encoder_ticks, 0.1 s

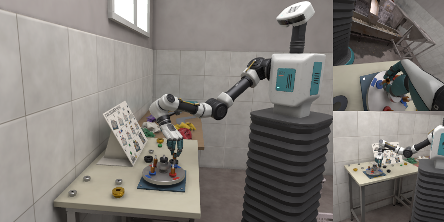R joints 45 13 61 49 -107 -86, 547 -242 960, 0 1 -100, -1 100 1, 10, tips 15 34 125, 24 58 127, 6 60 125, -10 41 59, -22 41 54. Torso joints 450. Base. Camera 1269 578 1379, -62 -76 -20, -78 63 2
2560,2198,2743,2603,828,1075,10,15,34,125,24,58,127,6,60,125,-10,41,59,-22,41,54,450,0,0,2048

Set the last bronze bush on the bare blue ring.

2558,2195,2723,2596,844,1058,0,16,41,123,23,52,124,6,58,124,-10,41,59,-21,41,53,450,0,0,2048
